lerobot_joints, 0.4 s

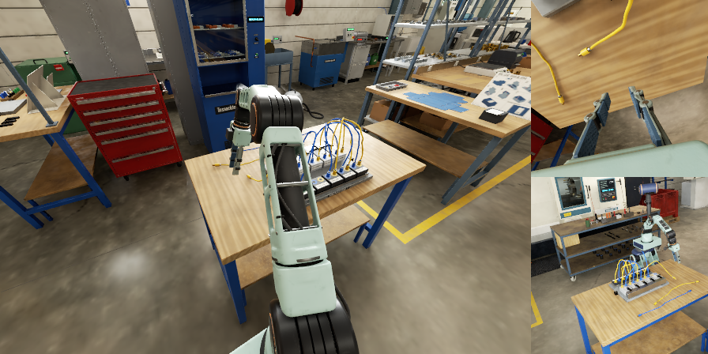R joints 22 51 8 58 8 74 79, 652 -128 145, 4 25 -97, -99 14 0, 44. Torso joints 363. Base. Head -29 40. Camera -6 93 659, 67 -38 -64, -49 -87 0
{"j1.pos": 21.8, "j2.pos": 50.6, "j3.pos": 8.1, "j4.pos": 57.6, "j5.pos": 8.4, "j6.pos": 74.2, "j7.pos": 79.2, "grip.pos": 32, "t1.pos": 363.4, "forward.pos": 0.0, "left.pos": 0.0, "turn_left.pos": 0.0, "pan.pos": -29.5, "tilt.pos": 40.0}

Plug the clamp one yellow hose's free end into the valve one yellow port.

{"j1.pos": 27.4, "j2.pos": 47.0, "j3.pos": 6.3, "j4.pos": 69.2, "j5.pos": 19.7, "j6.pos": 59.9, "j7.pos": 93.4, "grip.pos": 32, "t1.pos": 363.4, "forward.pos": 0.0, "left.pos": -0.1, "turn_left.pos": 0.0, "pan.pos": -29.3, "tilt.pos": 40.0}
